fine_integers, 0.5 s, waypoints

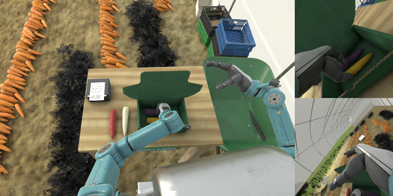R 479 -162 385, -6 100 4, 100 6 -7, 96, tips 15 -12 123, 21 106 124, 4 106 125. L 458 8 67, 2 17 -99, -100 1 -2, 43, tips 15 -18 125, 21 -75 125, 4 -76 125. Base. Camera 76 132 929, 50 -6 -86, -6 -100 4
47901,-16200,38522,-11687,-11589,-11286,9600,1502,-1200,12308,2122,10562,12426,404,10632,12533,45750,834,6731,-21172,21308,1664,4252,1507,-1825,12467,2100,-7525,12541,378,-7631,12549,0,0,0

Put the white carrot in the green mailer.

47903,-16210,38521,-11689,-11590,-11286,9600,1500,-1198,12309,2123,10560,12426,403,10630,12534,45237,4724,13793,-16692,24955,326,5319,1509,-1214,12461,2098,-8056,12537,380,-8023,12542,-3,8,0
